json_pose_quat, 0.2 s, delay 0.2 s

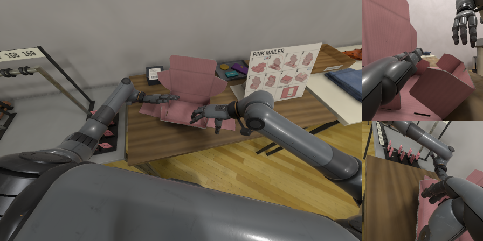R 393 -37 910, -7 17 -98, 25 96 15, 96, tips 17 -13 122, 29 106 123, 6 107 125, -18 107 121. L 502 185 815, -33 -67 -67, -50 72 -47, 28, tips 58 -103 74, 33 -143 97, 6 -153 101, -22 -144 97. Base. Head 12 58. Camera 114 13 1371, 52 11 -85, 20 -98 0
{"right": {"position": [0.393, -0.037, 0.910], "rotation": [0.044, -0.124, -0.988, -0.081], "gripper": 0.096, "thumb": [0.017, -0.013, 0.122], "index": [0.029, 0.106, 0.123], "middle": [0.006, 0.107, 0.125], "ring": [-0.018, 0.107, 0.121]}, "left": {"position": [0.502, 0.185, 0.815], "rotation": [0.255, 0.191, -0.893, 0.318], "gripper": 0.028, "thumb": [0.058, -0.103, 0.074], "index": [0.033, -0.143, 0.097], "middle": [0.006, -0.153, 0.101], "ring": [-0.022, -0.144, 0.097]}, "base": [0.000, 0.000, 0.000], "head": [0.202, 1.012]}

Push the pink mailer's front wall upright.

{"right": {"position": [0.358, 0.053, 0.889], "rotation": [0.046, -0.136, -0.989, -0.041], "middle": [0.006, 0.108, 0.124], "ring": [-0.018, 0.108, 0.121]}, "left": {"position": [0.501, 0.186, 0.806], "rotation": [0.280, 0.204, -0.886, 0.309], "thumb": [0.058, -0.104, 0.075], "index": [0.033, -0.143, 0.096], "middle": [0.006, -0.152, 0.102], "ring": [-0.021, -0.140, 0.102]}}
